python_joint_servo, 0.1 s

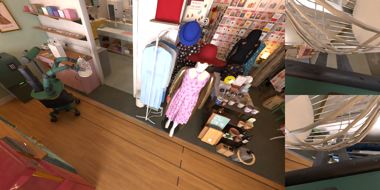R joints 37 22 60 73 143 -36 -71, 708 -136 625, 87 11 -48, 47 8 88, 22. L joints 41 40 95 76 95 -60 -41, 694 114 626, 88 -1 -48, -48 3 -88, 23. Torso joints 370. Base. Camera 1001 -2025 1675, 30 64 -70, 92 -38 5
right.servo_j([0.648, 0.384, 1.044, 1.272, 2.496, -0.621, -1.233])
right.gripper.move(0.022)
left.servo_j([0.720, 0.697, 1.663, 1.319, 1.651, -1.039, -0.723])
left.gripper.move(0.023)
torso.move(0.370)
base.move(0.000, 0.000, 0.000)

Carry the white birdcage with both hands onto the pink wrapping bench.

right.servo_j([0.630, 0.374, 1.042, 1.278, 2.495, -0.615, -1.207])
left.servo_j([0.703, 0.693, 1.666, 1.320, 1.654, -1.033, -0.708])
left.gripper.move(0.022)
base.move(-0.003, 0.006, 0.023)
